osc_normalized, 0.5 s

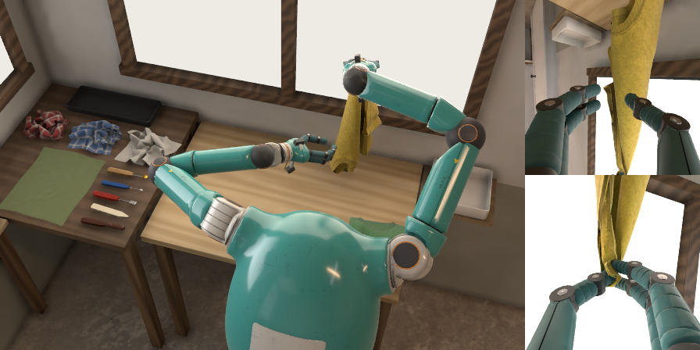R 598 4 1278, 88 8 -46, -21 95 -23, 0, tips 0 -5 142, 12 7 144, -12 6 144. L 488 66 1031, 68 -67 -29, 71 71 1, 30, tips 0 24 146, 12 -23 147, -12 -23 147. Base. Camera -830 -171 2407, 63 21 -75, 30 -95 -2

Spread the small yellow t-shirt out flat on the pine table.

[0.000, 0.000, 0.000, 0.000, 0.000, 0.000, 1.00, 0.000, 0.000, 0.000, 0.000, 0.000, 0.000, 0.000, 0.000, 0.000, 0.143, -0.295, 0.029, -0.091, -0.115, 0.290, 0.55, 0.000, -0.006, 0.000, 0.000, 0.008, 0.000, 0.000, 0.000, 0.000, 0.000, 0.000, 0.000]
